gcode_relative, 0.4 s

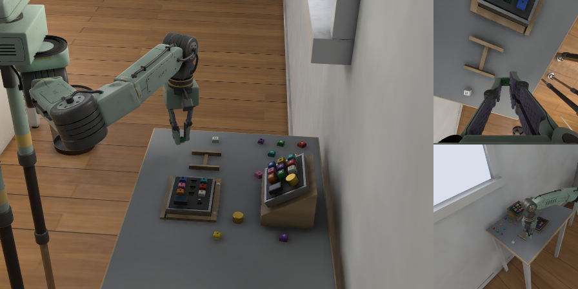R 570 -20 874, 0 2 -100, -97 -24 0, 15. Base. Camera 603 -1417 1694, 4 85 -52, 100 -3 2

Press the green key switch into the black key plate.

G91 G1 X12.8 Y-91.2 Z3.9 A0.3 B-0.2 C-9.6 S8.8
